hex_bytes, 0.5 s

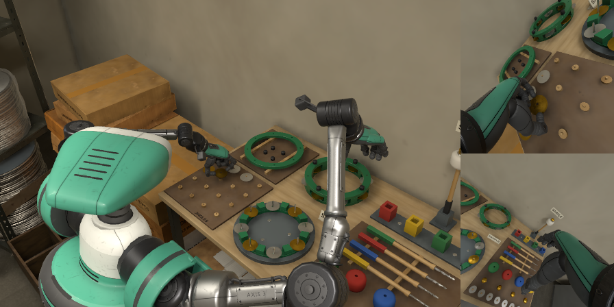R 239 690 856, 0 100 0, 73 0 68, 96, tips 15 -12 123, 21 106 124, 4 106 125, -13 107 122, -28 104 102. L -102 1071 1312, 0 100 1, -92 0 -38, 23, tips 17 -20 107, 17 -72 108, 6 -44 68, -10 -41 61, -22 -40 55. Base. Camera 1107, -4 60 80, 100 6 0

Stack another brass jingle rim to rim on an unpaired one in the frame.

800800800800800800000800800800800800800800800800800800800800800800C8D57A6C4800800800CC9800800800800800800800800800800800800800800800800800800
